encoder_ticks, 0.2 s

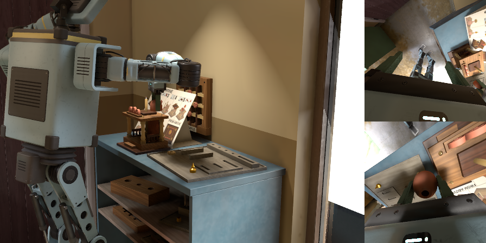R joints 92 54 -81 125 88 -95 -74, 361 -225 225, 0 0 -100, 58 82 0, 54. L joints 127 62 -85 118 116 -108 89, 335 293 420, 0 0 -100, 46 -89 0, 110. Torso joints 510. Base. Camera -1262 -1600 610, 78 59 -21, 60 -80 0
3091,2659,1128,3465,3050,967,1203,54,3488,2754,1079,3393,3367,815,3055,110,510,0,0,2048

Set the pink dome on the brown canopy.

3141,2565,1132,3395,3089,939,1233,44,3487,2754,1078,3393,3366,816,3054,110,511,0,0,2048
